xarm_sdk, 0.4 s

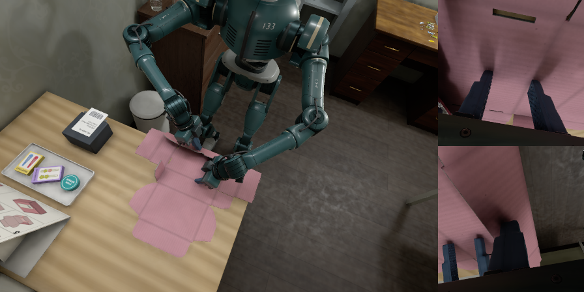R 494 -2 846, 1 45 -89, -100 -1 -2, 0. L 584 60 818, 2 -52 -86, 100 2 1, 44. Base. Camera 900 180 1632, -49 -12 -86, -43 90 12
right.set_servo_cartesian([494.3, -2.4, 846.3, -179.0, 26.6, -88.9])
right.set_gripper_position(0)
left.set_servo_cartesian([583.7, 59.7, 818.2, 179.1, 31.1, 90.5])
left.set_gripper_position(339)
base.move(0.0, 0.0, 0.0)

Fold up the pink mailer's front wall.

right.set_servo_cartesian([501.6, -1.0, 817.3, -179.6, 28.5, -89.0])
left.set_servo_cartesian([580.9, 60.5, 803.3, 179.2, 30.1, 90.3])
left.set_gripper_position(344)
base.move(0.0, -0.1, 0.0)
